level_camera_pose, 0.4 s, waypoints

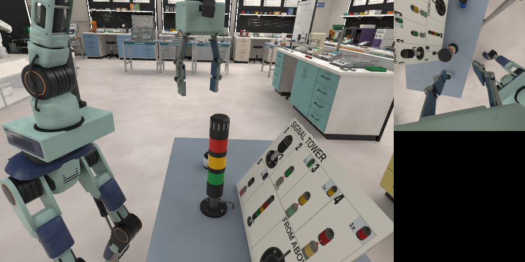R 8 147 578, 1 100 -1, -90 1 -44, 76. Base. Camera 524, 1 43 90, 100 -3 0
R502537394501600499410501456076 B500500500

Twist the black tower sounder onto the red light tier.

R500536395500600500410500456076
